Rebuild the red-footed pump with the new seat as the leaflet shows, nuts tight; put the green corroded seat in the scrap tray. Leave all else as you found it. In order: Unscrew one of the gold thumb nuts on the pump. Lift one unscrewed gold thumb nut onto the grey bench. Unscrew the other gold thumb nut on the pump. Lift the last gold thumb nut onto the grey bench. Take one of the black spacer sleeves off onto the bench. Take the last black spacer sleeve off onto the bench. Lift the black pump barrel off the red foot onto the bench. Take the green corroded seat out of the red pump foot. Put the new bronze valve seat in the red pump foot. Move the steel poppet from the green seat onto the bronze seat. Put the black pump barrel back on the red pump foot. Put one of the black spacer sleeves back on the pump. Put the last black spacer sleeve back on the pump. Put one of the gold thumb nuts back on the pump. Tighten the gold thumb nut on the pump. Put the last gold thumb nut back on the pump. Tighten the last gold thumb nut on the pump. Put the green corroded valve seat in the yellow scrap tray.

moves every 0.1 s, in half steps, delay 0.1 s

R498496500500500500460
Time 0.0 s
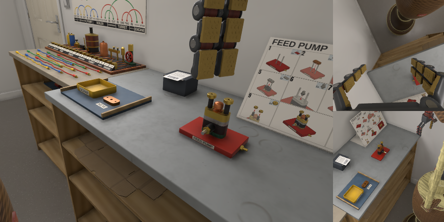C526 R526512282499600501452499588132e434392285

R499490504500504500460
R501480510500510498460
R508474531498530498500
R519474560500556498500
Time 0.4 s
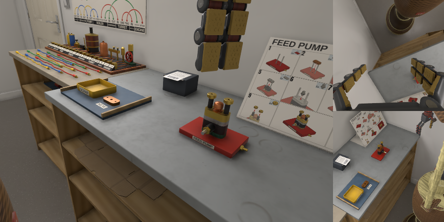C526 R526510283500600500457500590131e434392285

R531484587500576500460
R536494600502590500460
R537502608502598500460
R538506610502602498460
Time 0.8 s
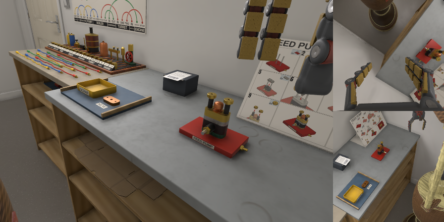C526 R534508302500600499514501599101e438393289

R538508610502602498460
R538510610504602498460
R538512610504604498460
R540512610504604498465
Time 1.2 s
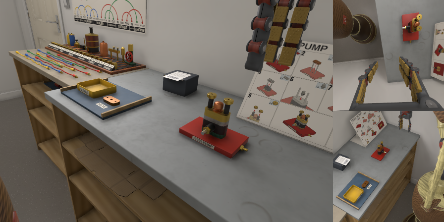C526 R542510325500600499578501562064e448397298

R540512612504604498500
R540514612504604498500
R540516610504604498500
R540520610502604498500
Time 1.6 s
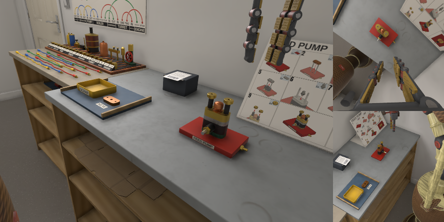C526 R551514349499600499600501491034e460404309

R537526602502598498500
R533534589504586498500
R524534564504564498500
R512530533502536498500
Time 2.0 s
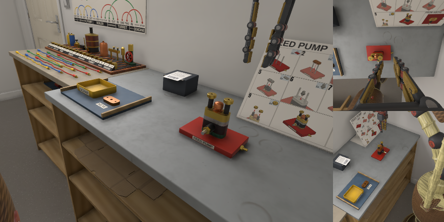C526 R558520370499600499573500431034e470415321

R505518511502516498500
R502506500
hold
hold
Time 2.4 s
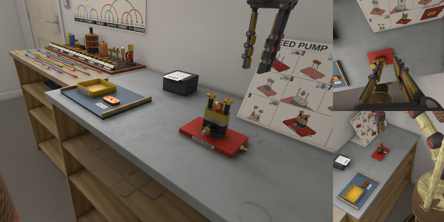C526 R560524373500600499564500423034e473419324

hold
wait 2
R497494494
R497494492
hold
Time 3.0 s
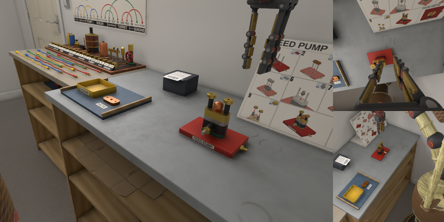C526 R560524373500600500564500423034e473418324

hold
hold
R482500498500498500500
R463502496502494500500
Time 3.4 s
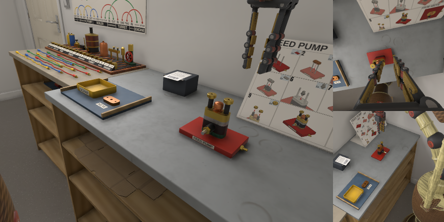C526 R560524372500600500564500423034e473418324

R443506495502490500500
R439510495500490500500
R457536495
R484558498500496502500
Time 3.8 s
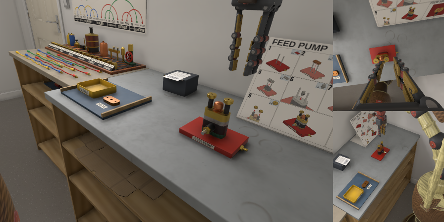C526 R550526372500600500569500427034e466413322

R498578498500498502500
R502578498
R498558496
R496532497
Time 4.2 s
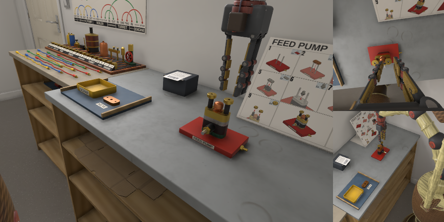C526 R548541372499600500570500428034e470418325

R498508496
R498500496
hold
R500496498500500500479
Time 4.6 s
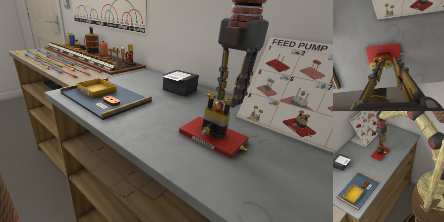C526 R547546372500600500570500428034e471420325

hold
hold
hold
hold
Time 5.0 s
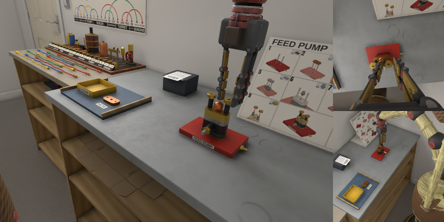C526 R547546372500600500570500428033e471420325

hold
hold
hold
hold
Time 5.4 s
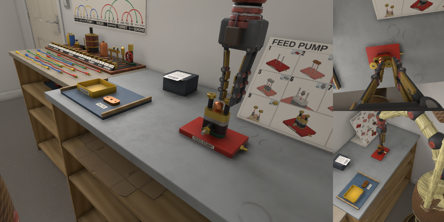C526 R547546372500600500570500428023e471420325

hold
hold
hold
R500496498500478500500
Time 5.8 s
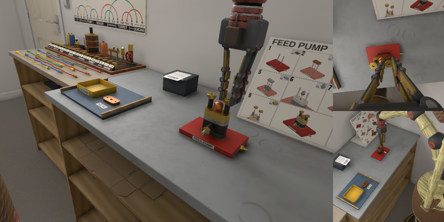C526 R547546372500600500570500428022e471420325

R500496498500452500500
R500496498500422500500
R500496498500400500500
R500496498500388500500
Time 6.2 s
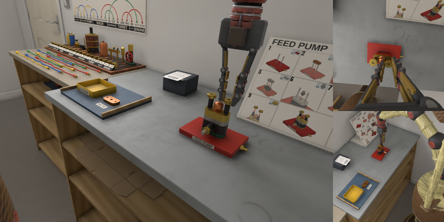C526 R547546372500600500589500454022e471420325

R500496498500386500500
R500496498500386500500
R500496498500386500500
R500496498500386500500
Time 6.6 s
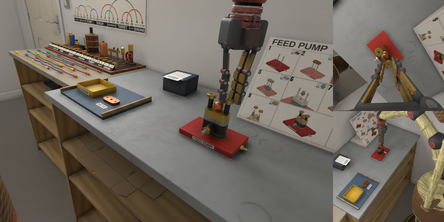C526 R547546372500600500594500534022e471420325

R500496500500386500500
R500496500498386500500
R500496500498386500500
R500496500500386500500
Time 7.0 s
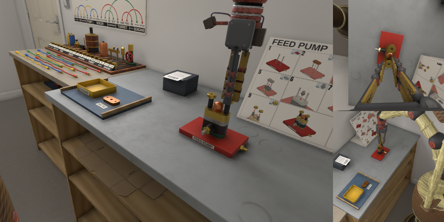C526 R547545372500600500538500592022e471420325

R500496500500386500500
R498496500500386500500
R498496500500386500500
R498496500500386500500
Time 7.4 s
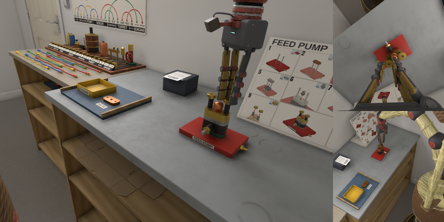C526 R548545372500600500457499590022e471420325

R498496500500386500500
R498496500498386500500
R498496500498386500500
R498496500500384500500
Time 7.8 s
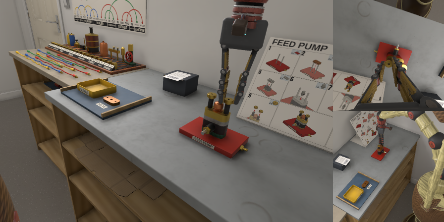C526 R548545372499600500404499529022e471420325

R496496499502384500500
R496496499500386500500
R498496498500386500500
R498496498500386500500
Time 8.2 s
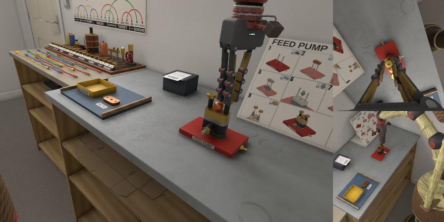C526 R548545372500600500414500448022e471420325

R498496498500386500500
R498496498500386500500
R498496498500390500510
R498496496500410500500
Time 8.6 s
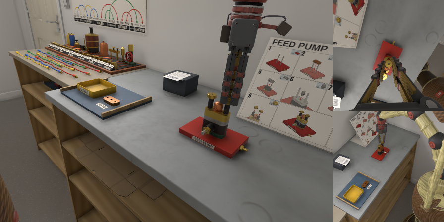C526 R548545372500600500481500402022e471420325

R498496496500436500500
R498496496500466500500
R500498498500488500500
R500498498
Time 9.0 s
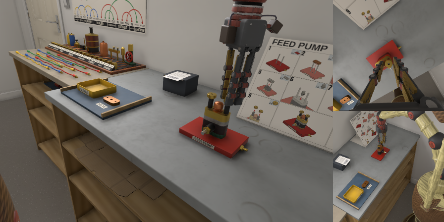C526 R547545372500600500530501405033e470420325

hold
hold
hold
R500496496500522500500
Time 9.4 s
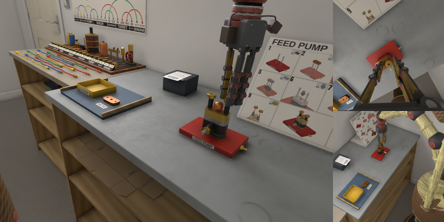C526 R547545372500600500530500405032e471420325

R500496496500548500500
R500496496500578500500
R498496498500600500500
R498496498500612500500
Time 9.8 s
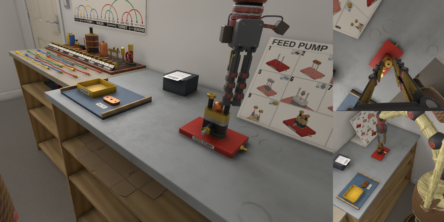C526 R548545372499600500489500401032e471420325

R500498498502614500500
R500498496502614500500
R500496496500614500500
R500496496500614500500
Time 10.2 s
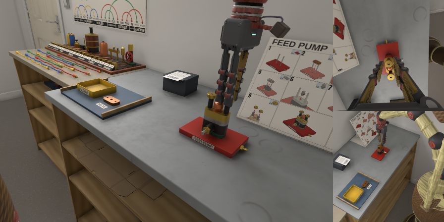C526 R548545372499600500419500441032e471420325

R500496498500614500500
R498496498500614500500
R498496498500614500500
R500498496502614500500
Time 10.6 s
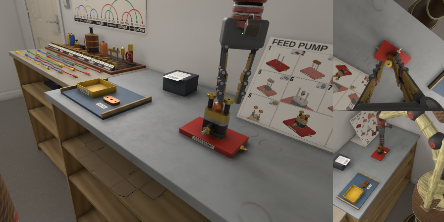C526 R547545372499600500402499520032e471420325

R500498496502614500500
R500496496500614500500
R498496498500614500500
R500496498500614500500
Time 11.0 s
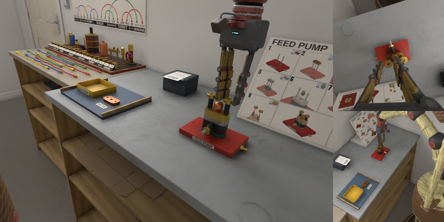C526 R548545372500600500449500586032e471420325

R500496496500614500500
R500496496502614500500
R500496496502614500500
R498496496500614500500
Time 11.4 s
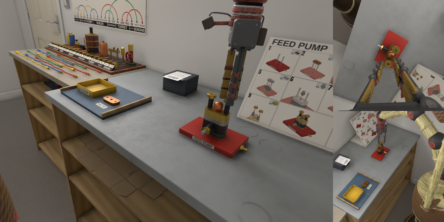C526 R548545372500600500530500595032e471420325

R498498498500614500500
R500498500502614500500
R500496498502614500500
R500496496500614500500
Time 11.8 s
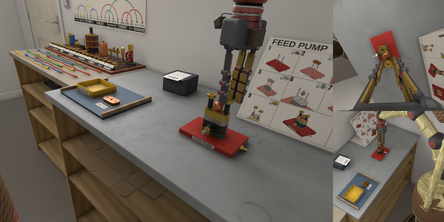C526 R548546372499600500591500542032e471421325

R498496496500614500500
R498498498500614498500
R500496498500610498480
R500496496502590500500
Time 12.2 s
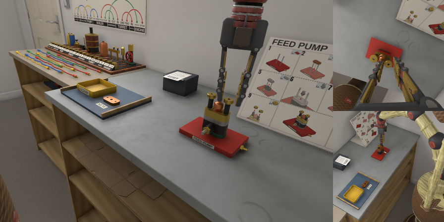C526 R548545372500600500592500461032e471420325

R500496496502560500500
R500498496500512500500
R498498498500466500500
R498498498500424500500
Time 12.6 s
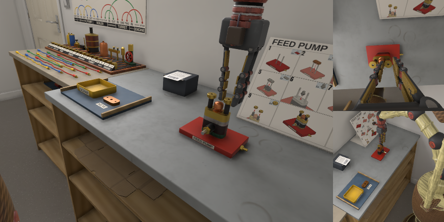C526 R548545372500600500577500436026e471420325

R500496496500398500500
R500496496500388500500
R501496496500386500500
R501496496500386500500
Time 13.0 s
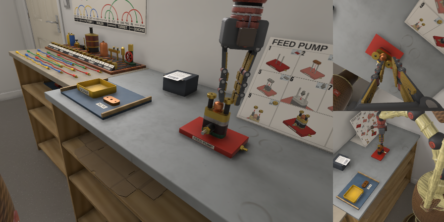C526 R547545372499600500600501503023e471420325

R501496496500386500500
R501496496500386498500
R502496498500386498500
R502496498500386498500
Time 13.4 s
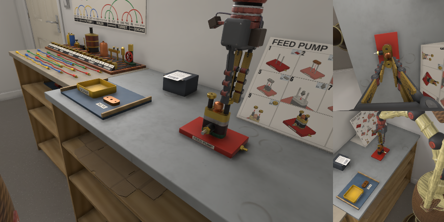C526 R547545372499600500565500576022e471420325

R502496498500386500500
R502496498500384500500
R502496500500384498500
R502496500500386498500
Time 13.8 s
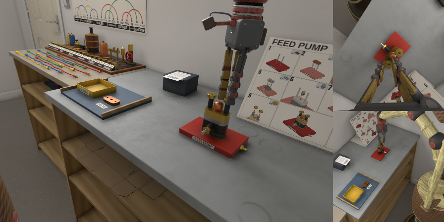C526 R547545372499600500487500599022e471421325

R502496500500386498500
R502496500500386500500
R502496500500386500500
R500496500500386498500
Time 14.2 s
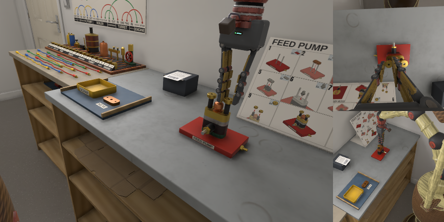C526 R548545372499600500418499557022e471421325

R500496500500386498500
R500496500500386500500
R498496500500386500500
R498496500500386500500
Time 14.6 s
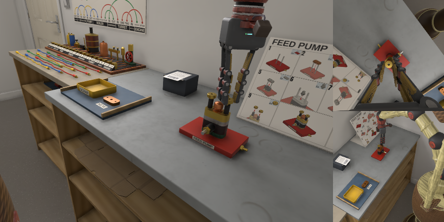C526 R548545372499600500403499478022e471421325

R498496500500384500500
R498496498500384500500
R498496498500386500500
R498496498500386500500
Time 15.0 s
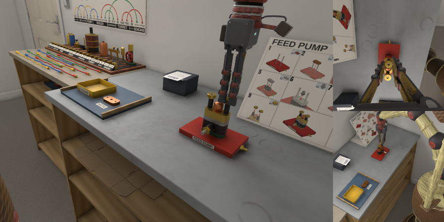C526 R548545372500600500452500412022e471421325

R498496498500390500510
R498496496500410500500
R498496496500436500500
R498496496500466500500
